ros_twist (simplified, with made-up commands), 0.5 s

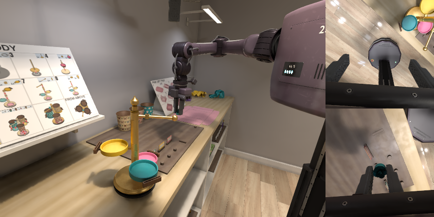R 381 -363 195, 0 0 -100, -55 83 0, 23. L 499 117 520, 0 0 -100, 0 -100 0, 110. Base. Camera 557 398 443, -12 -95 -29, -99 12 4

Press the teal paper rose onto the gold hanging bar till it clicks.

right_twist: {linear: {x: 0.128, y: 0.157, z: 0.119}, angular: {x: 0.01, y: 0.00, z: -0.10}}
right_gripper: {position: 0.018}
left_twist: {linear: {x: 0.001, y: 0.000, z: 0.000}, angular: {x: 0.00, y: 0.00, z: 0.00}}
left_gripper: {position: 0.110}
cmd_vel: {linear: {x: 0.000, y: 0.000}, angular: {z: 0.000}}
